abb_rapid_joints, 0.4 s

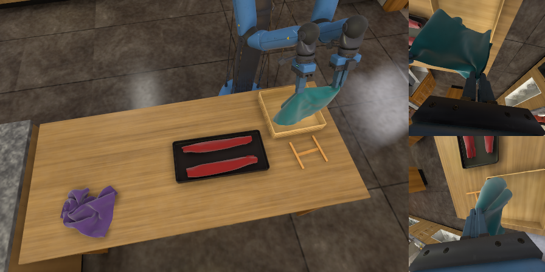R joints -30 13 117 -14 -107 -69, 516 -26 319, 46 -1 -89, -89 -3 -46, 2. L joints -13 14 122 -6 -112 10, 529 129 335, 40 -1 -91, 1 100 0, 11. Torso joints 837. Base. Camera 1036 -519 1121, -44 7 -90, 19 98 -2
T_ROB_R: MoveAbsJ [-29.7,13.5,117.5,-14.0,-106.6,-68.8], vmax, fine, tool0;
T_ROB_R: g_MoveTo 1.9;
T_ROB_L: MoveAbsJ [-13.5,13.6,122.3,-5.5,-112.4,9.8], vmax, fine, tool0;
T_ROB_L: g_MoveTo 11.0;
Set_torso [837.3];
Set_base [0.0,0.0,0.0];

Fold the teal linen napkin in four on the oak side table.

T_ROB_R: g_MoveTo 2.9;
T_ROB_L: g_MoveTo 7.9;
Set_base [0.0,0.1,0.0];
